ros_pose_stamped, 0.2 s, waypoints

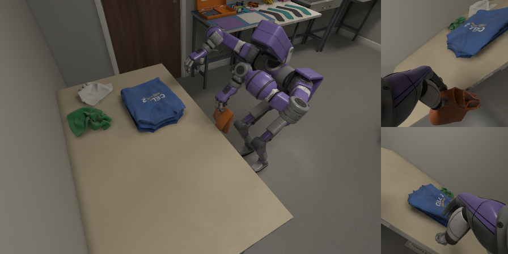R 527 -243 968, 26 1 -97, 97 0 26, 46, tips 15 17 124, 21 77 126, 4 78 126, -13 78 122. L 522 69 924, -12 0 -99, -99 0 12, 5, tips 8 -38 124, 22 -55 125, 4 -60 126, -13 -52 122. Base. Camera 1105 752 1697, -34 -60 -73, -88 48 2
right_pose: {position: {x: 0.5272, y: -0.2432, z: 0.9677}, orientation: {x: 0.699, y: 0.703, z: 0.096, w: 0.091}}
right_gripper: {position: 0.0459}
right_thumb: {thumb_x: 0.0146, thumb_y: 0.0166, thumb_z: 0.1242}
right_index: {index_x: 0.0215, index_y: 0.0774, index_z: 0.1256}
right_middle: {middle_x: 0.0035, middle_y: 0.0776, middle_z: 0.1255}
right_ring: {ring_x: -0.0129, ring_y: 0.0776, ring_z: 0.1219}
left_pose: {position: {x: 0.5222, y: 0.0689, z: 0.9237}, orientation: {x: 0.706, y: -0.706, z: -0.043, w: 0.040}}
left_gripper: {position: 0.0048}
left_thumb: {thumb_x: 0.0084, thumb_y: -0.0378, thumb_z: 0.1237}
left_index: {index_x: 0.0215, index_y: -0.0550, index_z: 0.1250}
left_middle: {middle_x: 0.0039, middle_y: -0.0601, middle_z: 0.1260}
left_ring: {ring_x: -0.0129, ring_y: -0.0522, ring_z: 0.1216}
base: {forward: 0.0000, left: 0.0000, turn_left: 0.000}

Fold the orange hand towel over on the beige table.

right_pose: {position: {x: 0.5271, y: -0.2431, z: 0.9678}, orientation: {x: 0.699, y: 0.703, z: 0.096, w: 0.091}}
right_gripper: {position: 0.0460}
right_thumb: {thumb_x: 0.0146, thumb_y: 0.0163, thumb_z: 0.1242}
right_index: {index_x: 0.0214, index_y: 0.0776, index_z: 0.1256}
right_middle: {middle_x: 0.0036, middle_y: 0.0777, middle_z: 0.1255}
right_ring: {ring_x: -0.0128, ring_y: 0.0777, ring_z: 0.1219}
left_pose: {position: {x: 0.5458, y: 0.0683, z: 0.9219}, orientation: {x: 0.706, y: -0.706, z: -0.044, w: 0.043}}
left_gripper: {position: 0.0000}
left_thumb: {thumb_x: 0.0170, thumb_y: -0.0587, thumb_z: 0.1162}
left_index: {index_x: 0.0203, index_y: -0.0437, index_z: 0.1203}
left_middle: {middle_x: 0.0046, middle_y: -0.0524, middle_z: 0.1224}
left_ring: {ring_x: -0.0125, ring_y: -0.0520, ring_z: 0.1218}
base: {forward: 0.0001, left: 0.0001, turn_left: 0.000}
